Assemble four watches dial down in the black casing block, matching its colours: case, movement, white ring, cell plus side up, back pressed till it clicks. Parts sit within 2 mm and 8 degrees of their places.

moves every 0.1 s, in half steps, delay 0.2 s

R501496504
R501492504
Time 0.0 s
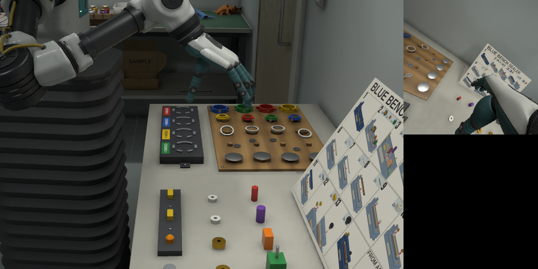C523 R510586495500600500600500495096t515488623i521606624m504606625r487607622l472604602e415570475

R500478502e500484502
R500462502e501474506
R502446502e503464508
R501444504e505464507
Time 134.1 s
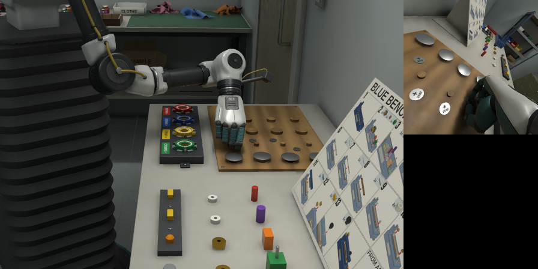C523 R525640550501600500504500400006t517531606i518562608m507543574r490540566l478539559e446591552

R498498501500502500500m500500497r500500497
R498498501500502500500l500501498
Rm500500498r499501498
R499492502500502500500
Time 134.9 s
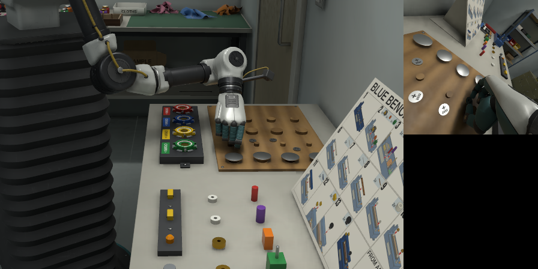C523 R524638550501600500502500400006t517532606i518561608m507543569r490541561l479540555e446591551

R415468477495496466500
R397478472496498470500
R395488470497498480500
R408496473
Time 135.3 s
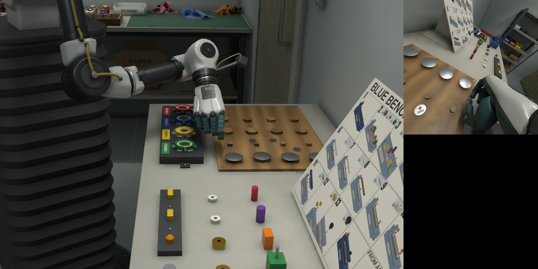C523 R511630546520598497504496400006t517532606i518561608m507543569r490541561l479540555e432591539

R426502478499500498500
R453506488
R474510495
R490506501
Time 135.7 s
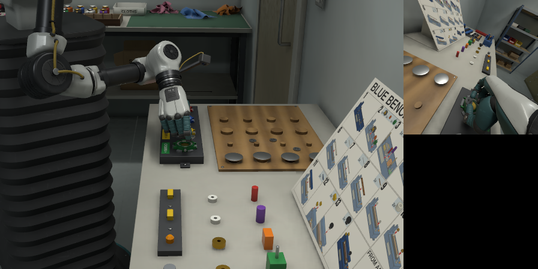C523 R493630540527596496504495400006t517532606i518561608m507543569r490541561l479540555e413585526

hold
R499498502
hold
R501498502
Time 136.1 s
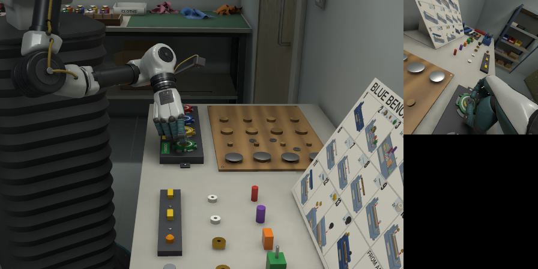C523 R491631539526596496504495400006t517532606i518561608m507543569r490541561l479540555e409584525

R501502504
R499508504498502501500
R499508504
R499504504
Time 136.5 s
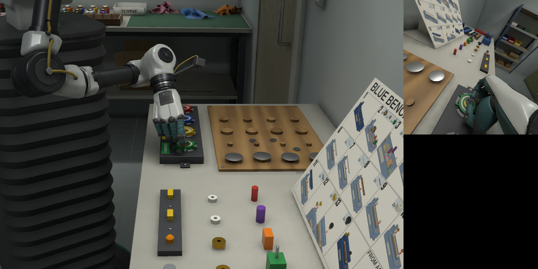C523 R491632539526596496504495400006t517532606i518561608m507543569r490541561l479540555e409584525

R499500502
hold
R499498502
hold
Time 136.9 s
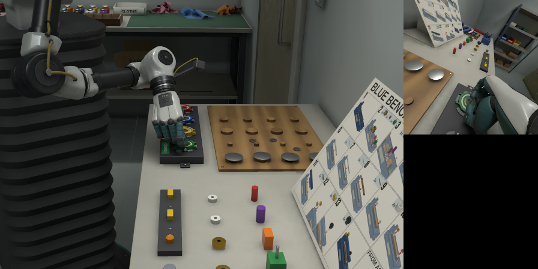C523 R490633539526596495503494400006t518532606i518561608m507543569r490541561l479540555e408585526

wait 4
R501498504
hold
hold
R501498504500498500500
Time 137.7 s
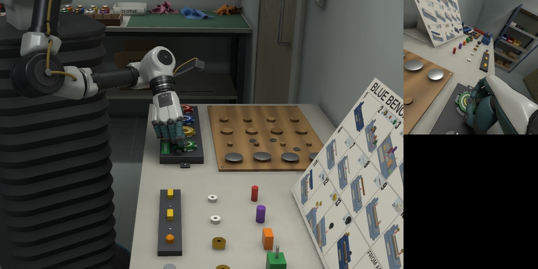C523 R490633539526596495503494400005t518532606i518561608m507543569r490541561l479540555e408585526

Rt500501500i500499500
R501498502500498500500t500499500i500501500
Rt500497500i500503500
R499490502
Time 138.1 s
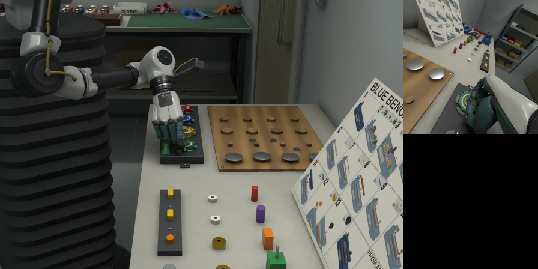C523 R490633539526596496504494400005t518532606i518562608m507543569r490541561l479540555e408585526

R497482505498498501500
R506478507499492502500m500500501r500500501l500500501
R520478511499486504500m500500503r500500502l500500502
R545482521498474509500m500500504r500499503l500499503
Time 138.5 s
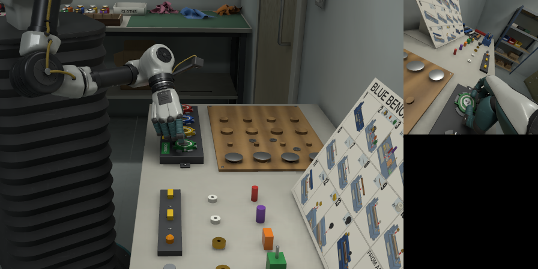C523 R490631540526597496506494400010t518529606i518564608m507543569r490541561l479540555e408585525

R568488531497462511500m500500504r500499503
R583494538495458512500r500500502l501499502
R587496539495458512500r500500502
R587496541497458511500
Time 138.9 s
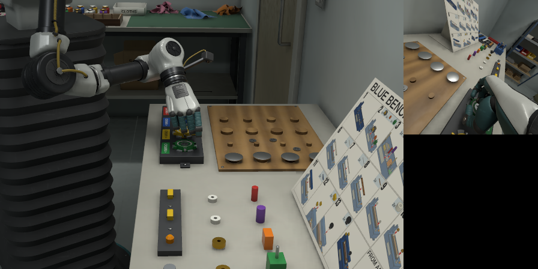C523 R501628544520598499528494404010t518529606i518564608m507543573r490540564l478539558e415585525

R589496540497458511500m500500501r500500501l500500501
R589502540495458512500
R587506541495456512500
R576512538497456511500
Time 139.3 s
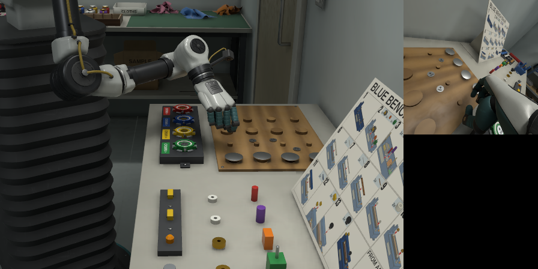C523 R520628552511599501556495417010t518529606i518565608m507543574r490540566l479539559e428588532

R562516529497460511500
R541522520498470509500
R522522511499480504500
R508514506500490500500
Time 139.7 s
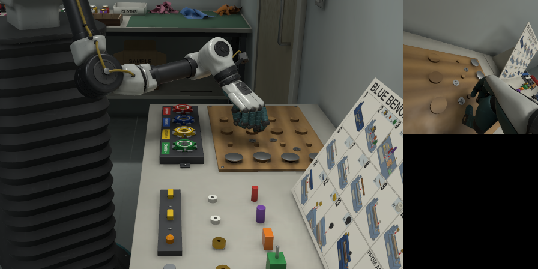C523 R535632559501600500579499438010t518529606i518565608m507543574r490540566l479539560e439589541

R499502502500496500500
hold
R498498501
hold
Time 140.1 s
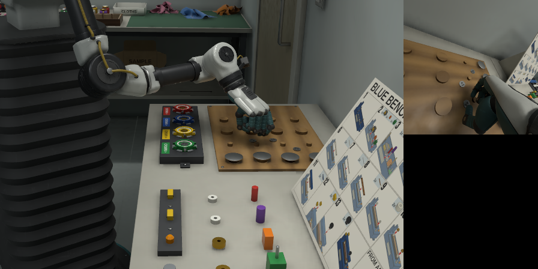C523 R536635560500600500583500444010t518529606i518565608m507543574r490540566l479539560e441590543

hold
R498504501
R496514501
R496518501
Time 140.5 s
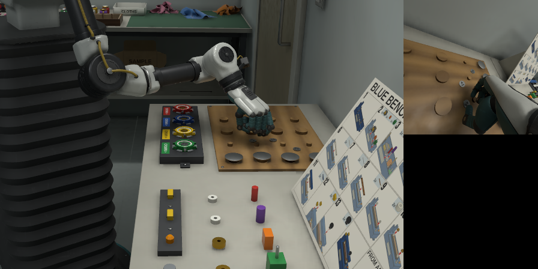C523 R537635560500600500583500444010t518529606i518565608m507543574r490540566l479539560e441590542

R498516501499500498500
R500512500
R499508502
hold
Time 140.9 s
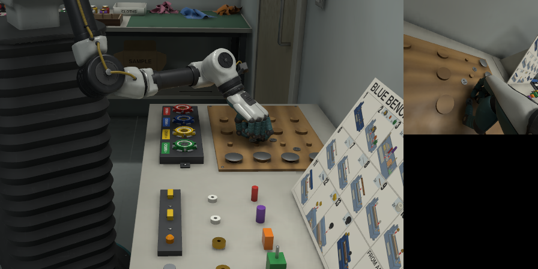C523 R536639560500600500583500444010t518529606i518565608m507543574r490540566l479539560e440590543

hold
R500498500
Ri499501500
Rt500505500i500495500
R499498502500502500500
hold
R499498502500502500500t500499499i500499499
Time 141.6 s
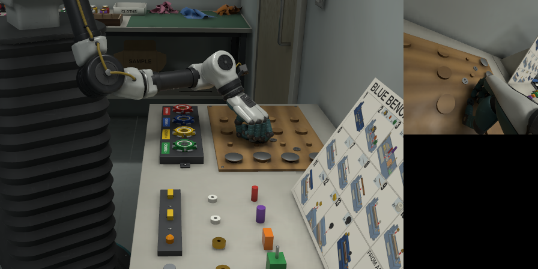C523 R536640560500600500583499444009t518530606i518564607m507543574r490540566l479539560e440591544

R498498501500502500500t500501499i500498499m500500498r500500498l500501498
R498498501500502500500m500500497r500500497l501500497
R499498502500502500500m500500497
R499498502500502500500t500502499i500498499m500500497r500500497l500500498
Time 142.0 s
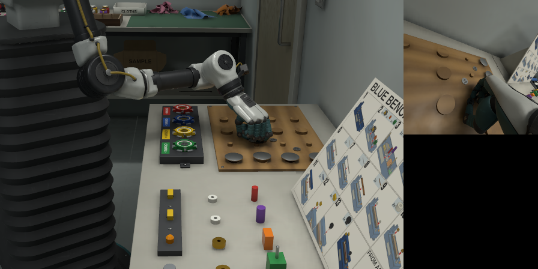C523 R536640560500600500582499443007t517531606i518562607m507543574r490540566l479539559e440591544

R499498502500502500500m500500497r500501498l500501498
R499498502500502500500
R501498502500502500500r500501499
R501490502
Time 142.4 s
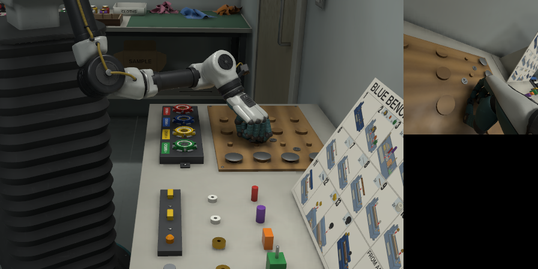C523 R536640560500600500581500441006t517531606i518562608m507543570r490540562l479539556e440591545

R496482501
R488468501501500498500
R473458501503500497500
R445458502507500494500
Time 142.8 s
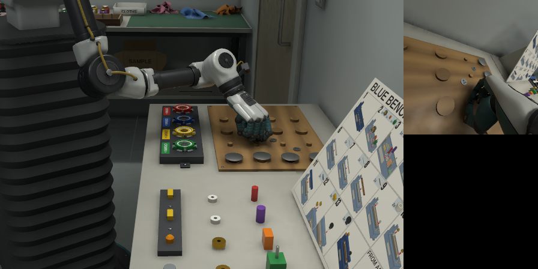C523 R536638560500600500580500441006t517532606i518562608m507543569r490541561l479540555e440591544

R416468504508498492500
R397478503510498489500
R391488504511498489500
R389496505511498489500
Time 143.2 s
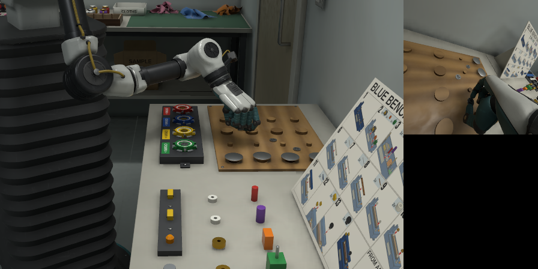C523 R526631560505600504581498441006t517532606i518562608m507543569r490541561l479540555e432588534

R392500506510498489500
R406500506510498491500
R423502506510498491500
R449506503508498492500
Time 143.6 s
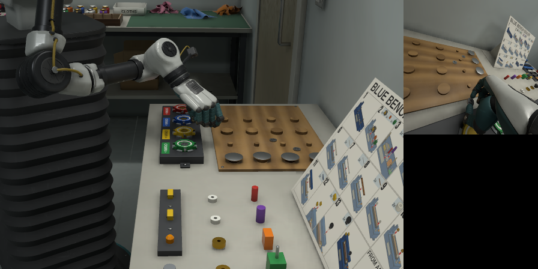C523 R503630561514598512581496442006t517532606i518562608m507543569r490541561l479540555e409583523

R472510503505498495500
R490508503
R499502502502500499500
hold
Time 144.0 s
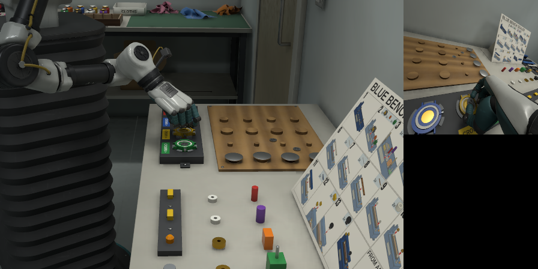C523 R491631561519597517582494443006t517532606i518562608m507543569r490541561l479540555e395579521

hold
R502500506
R502504506502500499500
R502506506
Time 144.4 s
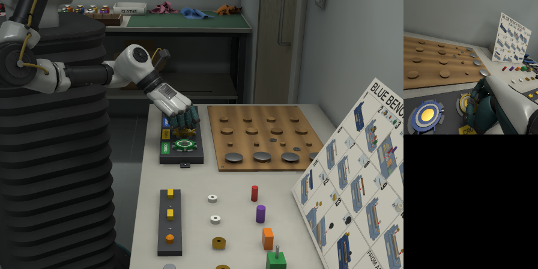C523 R490631561520596518582494443006t517532606i518562608m507543569r490541561l479540555e395578521

R501504504
R501502504500502500500
R501502502
R498500501500500500500
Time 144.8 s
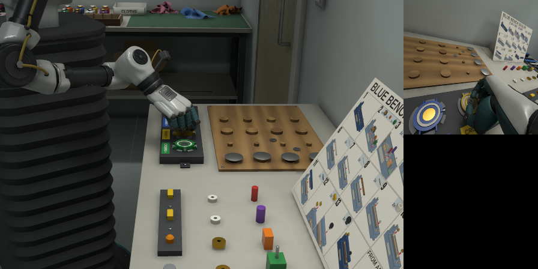C523 R491633562520596519582495442006t517532606i518562608m507543569r490541561l479540555e394579522

hold
R500498500
hold
hold
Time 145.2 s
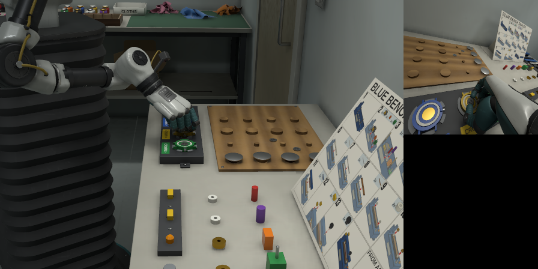C523 R490633561520596520581495442006t517532606i518562608m507543569r490541561l479540555e394579522

hold
Rt500501500i500499500
R499498504500498500500t501500500i500499500
Rt500498500i500502500
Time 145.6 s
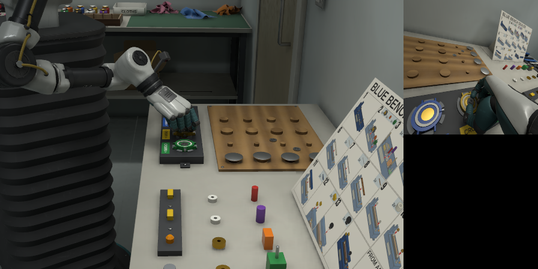C523 R490633561520596520581495442006t517532606i518562608m507543569r490541561l479540555e394578521

R501498502500498500500
R500490500
R500482500t500499500i500501500
R509478502498496501500m500500501r500500501l500500501
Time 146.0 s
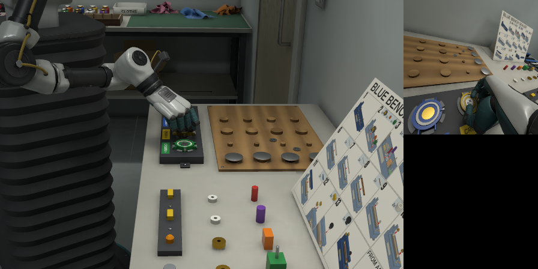C523 R490633561520596520582495443008t518530606i518563608m507543569r490541561l479540555e394578521

R526480503495490503500i500501500m500500503r500500502l500500502
R557484503491484505500m500500504r500499503l500499503
R588488503489480505500m500500504r500499503
R608494502488478507500r500500502l500499502
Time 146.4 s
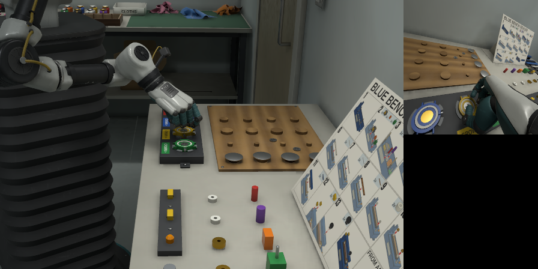C523 R492630561518596519584495446009t518529606i518564608m507543570r490541562l479540556e399576516

R613496505488476507500r500500502
R616496506489476507500
R615496504489476505500
R615500503487476506500
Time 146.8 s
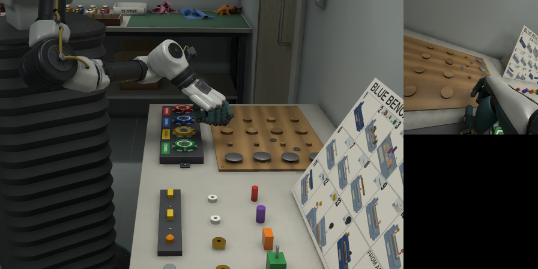C523 R513629561511599514592495461010t518529606i518565608m507543574r490540565l478539559e421576514

R611504504487476506500
R599512505489476505500
R580518506489476505500
R553522504491482505500
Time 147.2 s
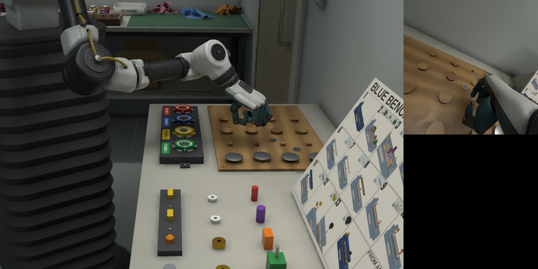C523 R538629561504600506598498478010t518529606i518565608m507543574r490540566l478539559e440580525

R528522505494488502500
R509514502
hold
hold
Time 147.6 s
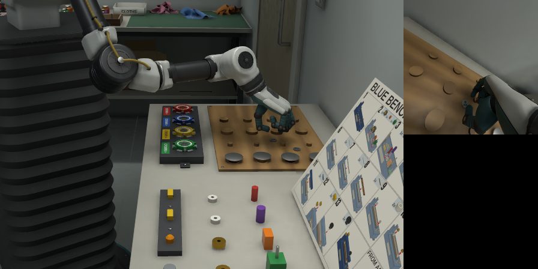C523 R550634561499600501600501492010t518529606i518565608m507543574r490540566l478539559e449583536

hold
R499498502
hold
R499502502
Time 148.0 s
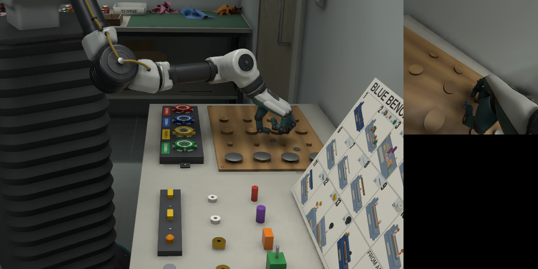C523 R551635561500600500600500493010t518529606i518565608m507543574r490540566l478539559e449583537

R499508502498500501500
R499514502
R499518502
R496516501
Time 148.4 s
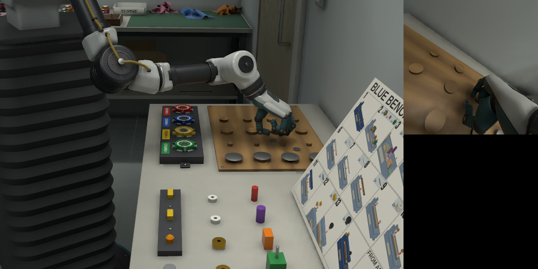C523 R551637561500600500600500492010t518529606i518565608m507543574r490540566l478539559e449584537

R498510501
R498504501
hold
hold
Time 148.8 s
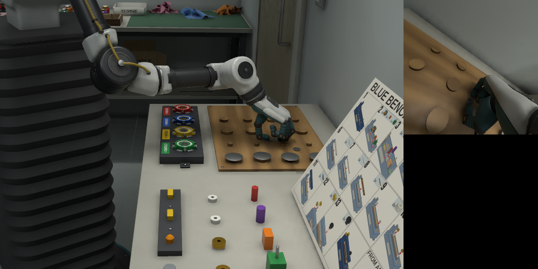C523 R551640561500600500600500493010t518529606i518565607m507543574r490540566l478539559e449585539

hold
hold
R496498501
R496498499i499500501
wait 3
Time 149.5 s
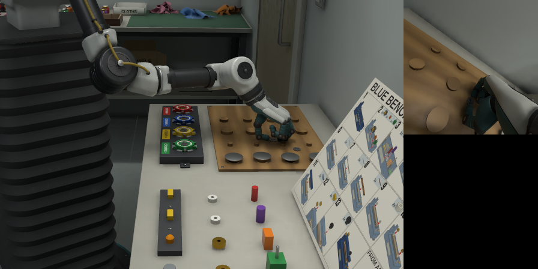C523 R550640561500600500600500492010t518529606i518565607m507543574r490540566l478539559e449585539

Rt500505500i501495500
R498498501500502500500
Ri501495500
R499500502500502500500t500499499i500499499
R499500502500502500500t500501499i500498499m500500498r500500498l501501499
R499500502500502500500m500500497r500500497l501501498
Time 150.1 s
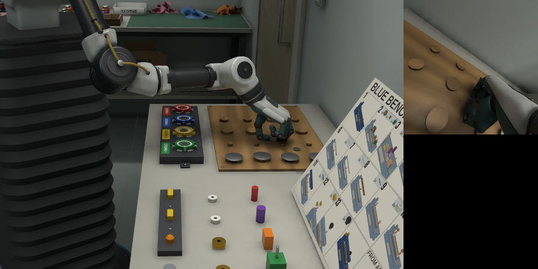C523 R550640561500600500600500492006t518532607i518562608m507543574r490540566l478539559e449585539

R499498502500502500500l501500497
R499498502500502500500m500500497r500500497l500500498
R499498502500504500500
hold
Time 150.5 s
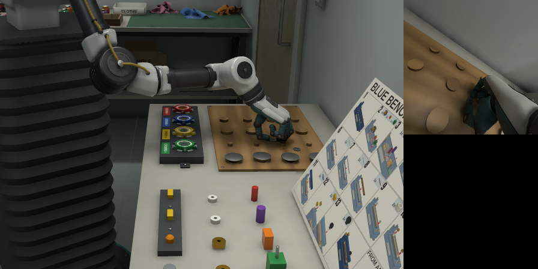C523 R550640561500600500600500490006t517531606i518562608m507543571r490540563l479540557e449585539

R499492502m500501499r499501499l500501499
R499482502
R491468505t500502499i500497499
R477458508501500498500
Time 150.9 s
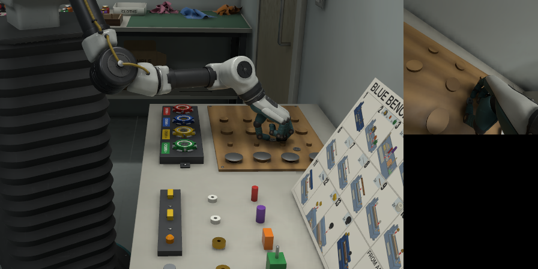C523 R550640561500600500599500488006t517532606i518562608m507543569r490540561l479540556e449585540

R451458517505498497500
R426466526510498497500
R411478530512498497500
R405488534512500497500
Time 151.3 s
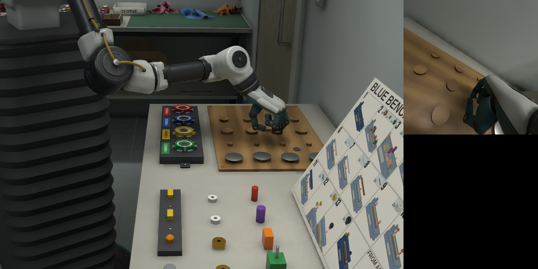C523 R545633563501600502599499489006t517532606i518561608m507544568r490541561l478541555e445584533

R404494536510500497500
R404498536510498499500
R404500536512498499500
R404500536512498497500
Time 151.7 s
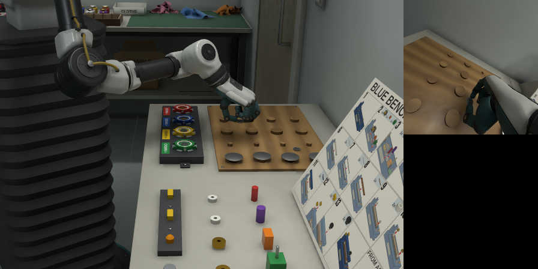C523 R526630570504599509599497489006t517532606i518561608m507544568r490541561l478541555e431583524

R404498536510498497500
R406498535510498497500
R418500532510498497500
R434504526510498497500
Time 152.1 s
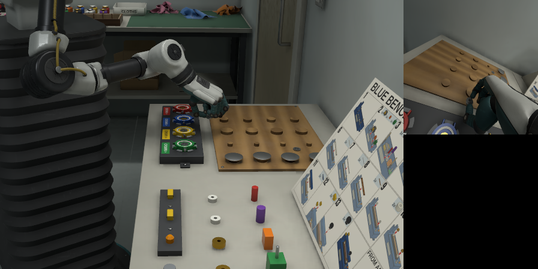C523 R505630577506598517599496490006t517532606i518561608m507544568r490541561l478541555e412584524

R457508518508498498500
R476510511506500500500
R489506507
hold
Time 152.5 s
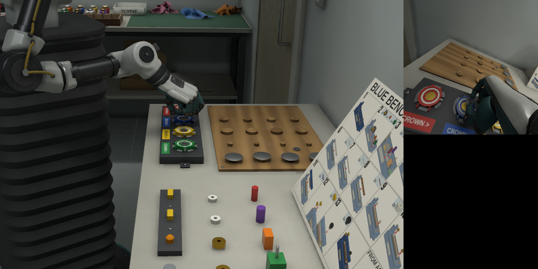C523 R490630582508597524599494491006t517532606i518561608m507544568r490541561l478541555e394585531

R501498504
hold
hold
hold
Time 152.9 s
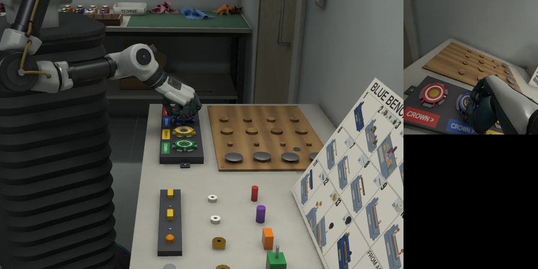C523 R489631583507596525599495491006t517532606i518561608m507544568r490541561l478541555e392585532

hold
R503498503
hold
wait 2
R501504504502500499500
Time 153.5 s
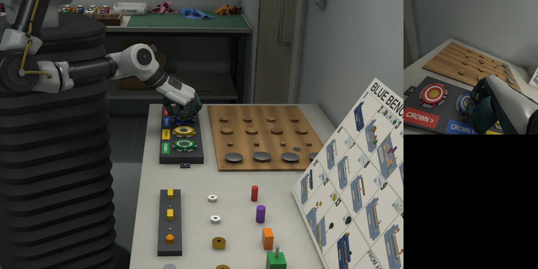C523 R489632583507596525599495491006t517532606i518561608m507544568r490541561l478541555e392585532

R501508504506500498500
R501506504
R501504502
hold
R500498500
